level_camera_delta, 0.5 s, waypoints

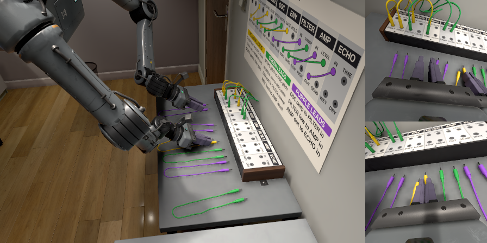R 59 710 748, 85 50 15, 17 0 -98, 5. L 39 653 903, 80 59 11, 13 0 -99, 16. Base. Camera 729, -3 63 78, 100 5 0

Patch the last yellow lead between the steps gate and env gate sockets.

R492452479500500500495 L500500500 B500500500
